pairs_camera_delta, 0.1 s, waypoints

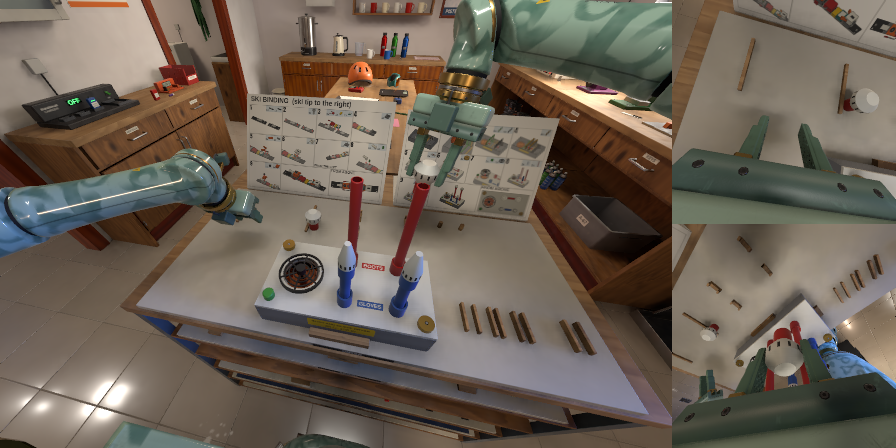R 165 -92 411, -17 83 53, 76 45 -47, 44. L -223 -18 573, 9 29 95, 98 13 -13, 42. Base. Camera 493, 0 -72 -70

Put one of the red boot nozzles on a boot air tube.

R: position x=-5 y=-28 z=-41 rotation rx=+0.2 ry=+0.1 rz=-0.1 grip=-10 | L: position x=+0 y=+0 z=+0 | base forward=+0 left=+0 turn_left=+0.0
